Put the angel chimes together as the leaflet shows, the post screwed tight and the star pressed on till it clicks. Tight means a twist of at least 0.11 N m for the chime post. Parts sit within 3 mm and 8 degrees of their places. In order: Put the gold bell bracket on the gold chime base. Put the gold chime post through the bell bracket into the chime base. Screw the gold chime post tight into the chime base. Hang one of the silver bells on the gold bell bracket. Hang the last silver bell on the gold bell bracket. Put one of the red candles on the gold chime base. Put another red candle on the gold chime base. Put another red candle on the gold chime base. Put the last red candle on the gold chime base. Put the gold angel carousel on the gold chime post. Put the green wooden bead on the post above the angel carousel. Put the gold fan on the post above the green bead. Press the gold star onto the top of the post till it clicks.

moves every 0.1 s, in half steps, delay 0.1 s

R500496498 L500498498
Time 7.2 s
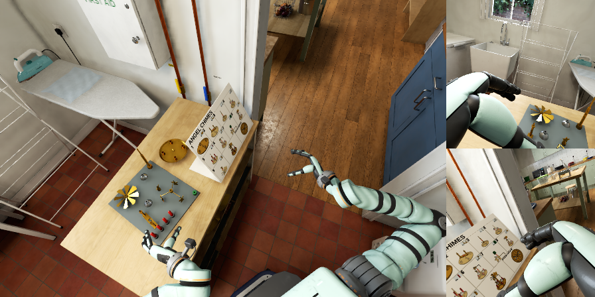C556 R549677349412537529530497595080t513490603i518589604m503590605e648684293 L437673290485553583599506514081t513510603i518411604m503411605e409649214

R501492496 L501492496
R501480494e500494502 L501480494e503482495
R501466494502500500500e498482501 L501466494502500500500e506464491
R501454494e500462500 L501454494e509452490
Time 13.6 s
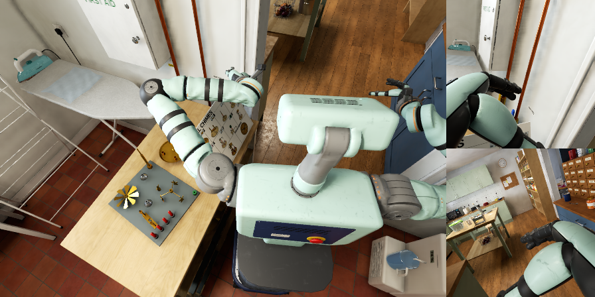C556 R631641403449537578583497556080t513490603i518589604m503590605e673648297 L508635426543551575586503449081t513510603i520411604m505411605e437610376

L528442486514506470500
L532436485516508467500
L534436486516508467500
L532438487516508467500
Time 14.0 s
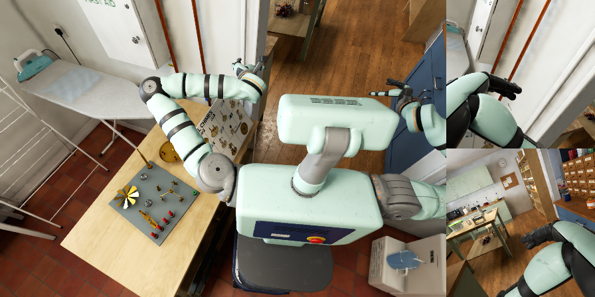C556 R631641403449537578583497556080t513490603i518589604m503590605e673648297 L515622424556532576582490444081t513510603i520411604m505411605e438608375

L532438487514510466500
L529438484515510465500
L525438481513508464500
L519440480511510466500
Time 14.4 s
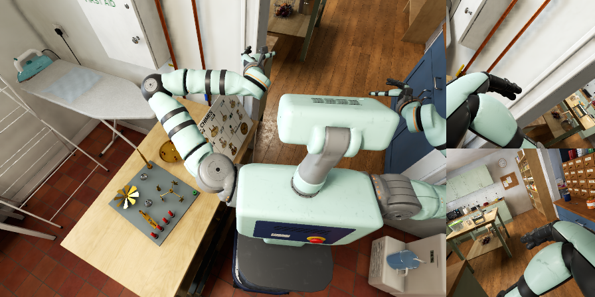C556 R631641403449537578583497556080t513490603i518589604m503590605e673648297 L523608421566508575574476437081t513510603i520411604m505411605e440606376

L515442479511510466500
L514444477509510465500
L512446476509512465500
L510446476509512463500
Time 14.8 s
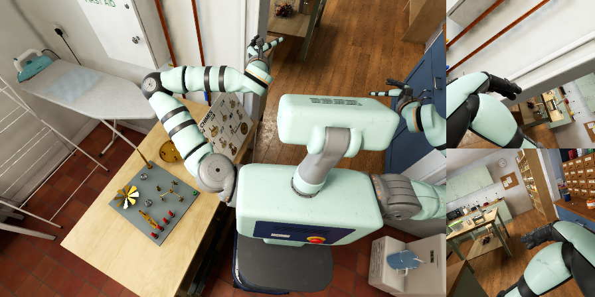C556 R631641403449537578583497556080t513490603i518589604m503590605e673648297 L527595416570485569561462430081t513510603i520411604m505411605e441605376

L508446475507512463500
L506448477505512464500
L504450476504512466500
L499452477504512466500
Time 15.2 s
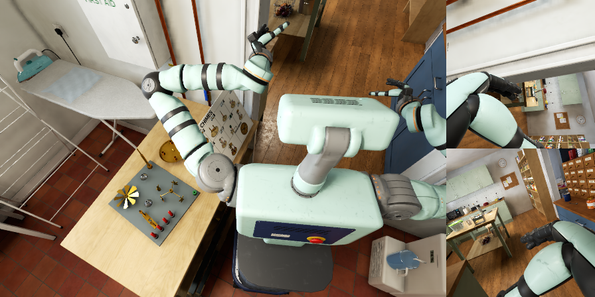C556 R631641403449537578583497556080t513490603i518589604m503590605e673648297 L529583412569463562542451424081t513510603i520411604m505411605e441604375

L495454478503512464500
L491458477501512463500
L491458477500512465500
L489460479500514465500
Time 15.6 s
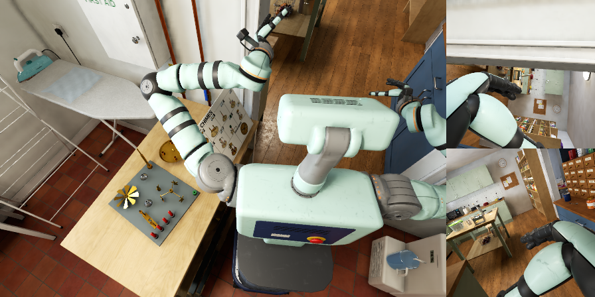C556 R631641403449537578583497556080t513490603i518589604m503590605e673648297 L529573407561444556520443421081t513510603i520411604m505411605e441604375

L488460481499514463500
L485464484498512465500
L481466485498512465500
L479470486497514464500
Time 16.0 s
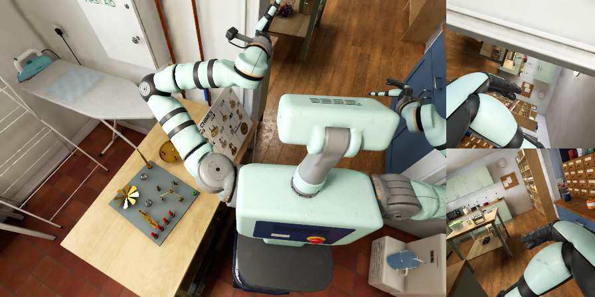C556 R631641403449537578583497556080t513490603i518589604m503590605e673648297 L526565404550430551497439421081t513510603i520411604m505411605e440605375

L476472488494514466500
L474474487494514466500
L474474489494514466500
L473476491494512466500
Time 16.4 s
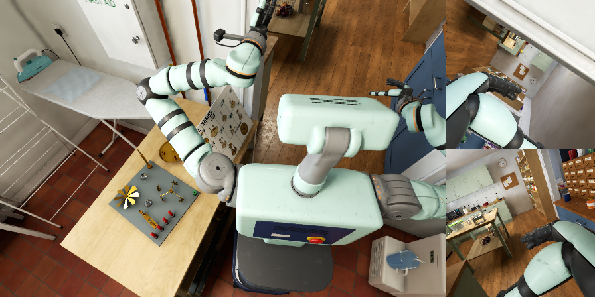C556 R631641403449537578583497556080t513490603i518589604m503590605e673648297 L521559401535421550472440425081t513510603i520411604m505411605e437607374

L472480495494512466500
L469486499492512465500e489524503
L467490500492512467500
L465490502492512467500
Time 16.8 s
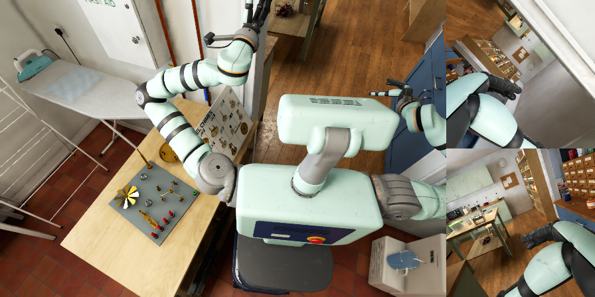C556 R631641403449537578583497556080t513490603i518589604m503590605e673648297 L514556401518417553450446432081t513510603i520411604m505411605e434611374

L462492503490512465500
L460494504490512465500
L459498506490512467500
L456502510490510467500
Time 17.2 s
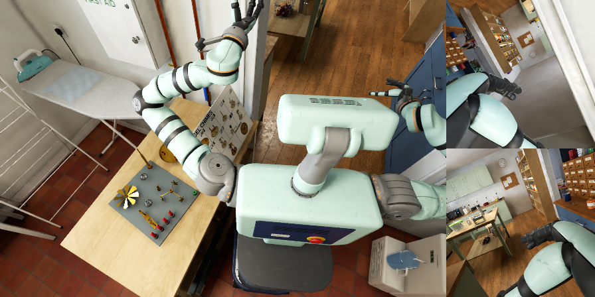C556 R631641403449537578583497556080t513490603i518589604m503590605e673648297 L505555403502419558431457442081t513510603i520411604m505411605e431616372

L454506511488510466500
L451510515488508466500
L449512516488508466500
L447514516486508466500e483540492
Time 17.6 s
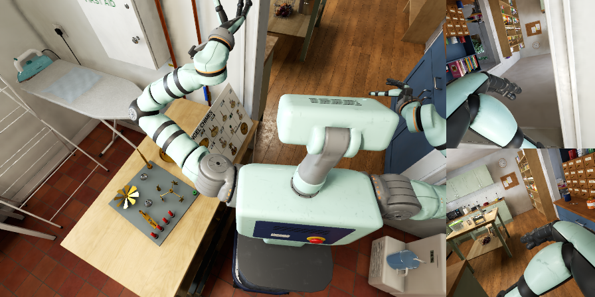C556 R631641403449537578583497556080t513490603i518589604m503590605e673648297 L495558407487426566418471451081t513510603i520411604m505411605e426622370

L443518515486506464500e486540490
L438524516488502464500e480542483
Re500500500 L432530516488500466500e477548478
L424538516486500466500e479558476
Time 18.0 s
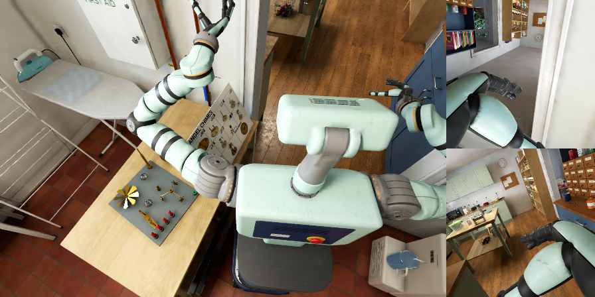C556 R631641403449537578583497556080t513490603i518589604m503590605e673648297 L482563412472439574410489457081t513510603i520411604m505411605e421632366

R499496498 L418544515486496466500e480564474
L414550514486494466500e487568476
L412552513484494463500e493574480
L412554515484492463500
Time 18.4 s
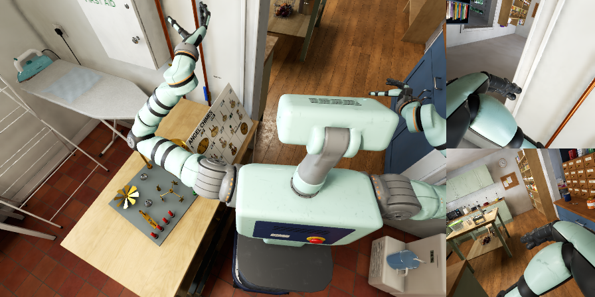C556 R631641403449537578583497556080t513490603i518589604m503590605e673648297 L463574415457457579411508456081t513510603i520411604m505411605e416646360

L414554514484492465500
L419558511484494465500
L424564508484494465500
L431572506483494467500e512568478
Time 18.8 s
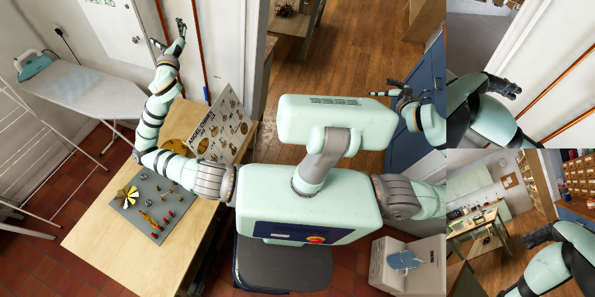C556 R631641403449537578583497556080t513490603i518589604m503590605e673648297 L444588419445480581417526450081t513510603i520411604m505411605e416661355

L438578501483496467500e516568475
L445584499482498465500e516566469
L450586496482498465500e517562465
L452588492481498467500e518560461
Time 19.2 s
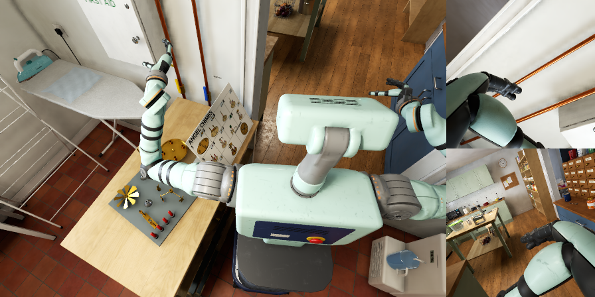C556 R631641403449537578583497556080t513490603i518589604m503590605e673648297 L431607419442505581426539445081t513510603i520411604m505411605e419675348

L453588488483496467500
L455586481483494467500
L459582475484494465500
L460580470484494465500e520542453
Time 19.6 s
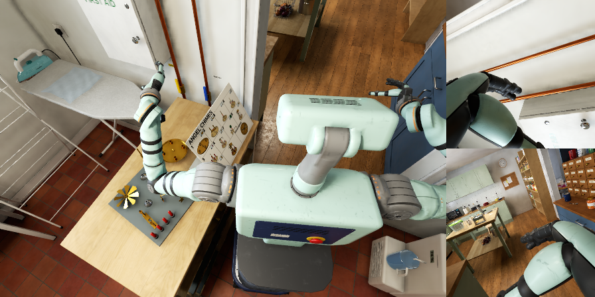C556 R631641403449537578583497556080t513490603i518589604m503590605e673648297 L421628416444530578439549438081t513510603i520411604m505411605e423688339

L464578462484494465500e520538451
L465576456483492467500e518534445
L464574452483490467500
L466572446483488467500
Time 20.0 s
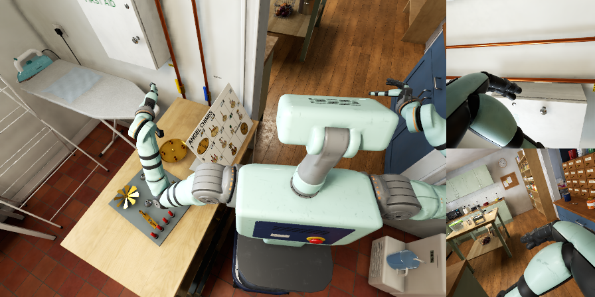C556 R631641403449537578583497556080t513490603i518589604m503590605e673648297 L413647407451552570456555429081t513510603i520411604m505411605e427697327

L468570438483486469500
L467566432485484469500e521518433
L470562431485484469500e523514433
L473558427482484471500e517504430
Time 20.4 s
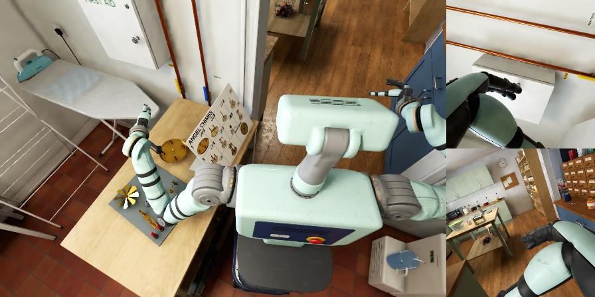C556 R631641403449537578583497556080t513490603i518589604m503590605e673648297 L406663393459570558478554419081t513510603i520411604m505411605e432702312

L474552421482482471500e516498426
L476546416482480471500e515492421
L478540412482478473500e516486419
L483532409483478475500e516482419
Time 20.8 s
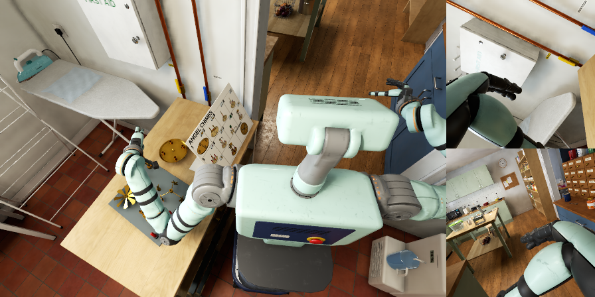C556 R631641403449537578583497556080t513490603i518589604m503590605e673648297 L401675375469585544501546411081t513510603i520411604m505411605e436702296

L486528408483476475500e518476420
L488520408483476475500e516468419
L492512409483476477500e516458419
L496506408483474477500e518452420
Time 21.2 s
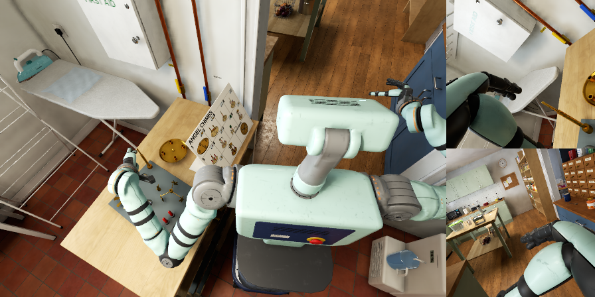C556 R631641403449537578583497556080t513490603i518589604m503590605e673648297 L398681354480594528525533409081t513510603i520411604m505411605e440697278

L498500415482476479500e518450426
L500496449488486489500
L500496484495494497500
hold
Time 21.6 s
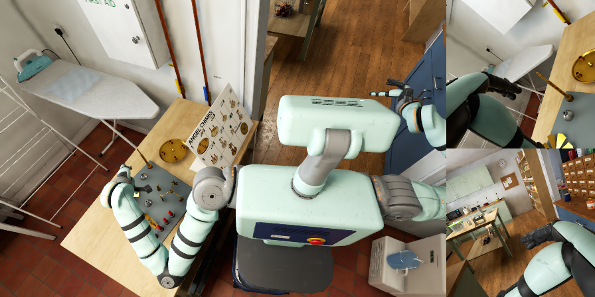C556 R631641402449537578583497556080t513490603i518589604m503590605e673648297 L398681338487598517541521411081t513510603i520411604m505411605e444688264

hold
hold
hold
L500498502
hold
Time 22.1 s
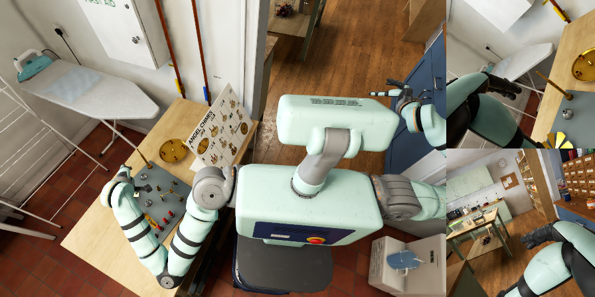C556 R631641403449537578583497556080t513490603i518589604m503590605e673648297 L398681339487598516541520411081t513510603i520411604m505411605e443687263

hold
L499498504
hold
hold
L501496463496492493500
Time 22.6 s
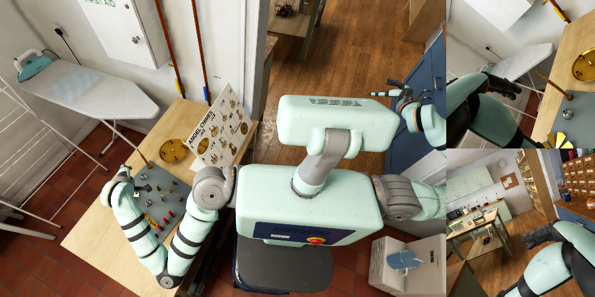C556 R631641402449537578583497556080t513490603i518589604m503590605e673648297 L398681339487598516541520411081t513510603i520411604m505411605e443687264

L501494430491484485500e527464449
L501494436493484488500e522466462
L499496461494490492500e513478474
L500498484
